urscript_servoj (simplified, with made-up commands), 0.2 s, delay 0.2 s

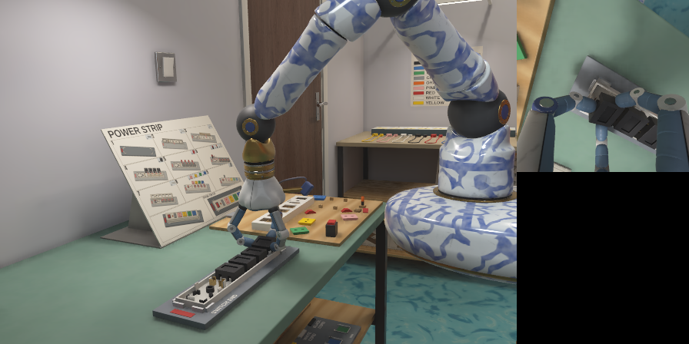R joints -65 45 -38 107 32 43 -79, 425 244 28, 1 -9 -100, 1 100 -9, 35, tips 0 -19 130, 26 12 132, -26 13 132. Torso joints 499. Base. Camera 10 1021 348, 47 -86 -19, -88 -47 -4
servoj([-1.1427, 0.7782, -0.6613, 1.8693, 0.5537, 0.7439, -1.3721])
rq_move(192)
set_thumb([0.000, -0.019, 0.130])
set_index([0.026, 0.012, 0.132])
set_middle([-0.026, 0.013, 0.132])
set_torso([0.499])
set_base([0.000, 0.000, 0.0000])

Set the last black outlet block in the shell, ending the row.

servoj([-1.1423, 0.7796, -0.6613, 1.8685, 0.5534, 0.7439, -1.3718])
rq_move(182)
set_thumb([0.000, -0.022, 0.131])
set_index([0.028, 0.015, 0.133])
set_middle([-0.028, 0.014, 0.132])
set_base([0.000, 0.000, -0.0001])
